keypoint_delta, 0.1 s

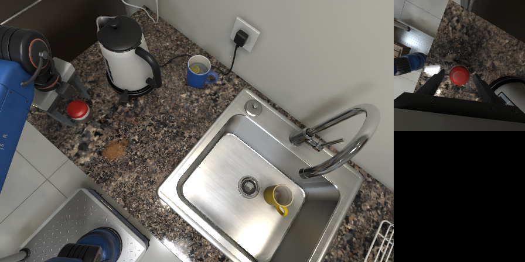R -306 652 270, 0 100 -1, 36 1 93, 90. Camera 1619, 10 95 30, 99 -11 0

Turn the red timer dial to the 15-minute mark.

R499479499501500501501499501
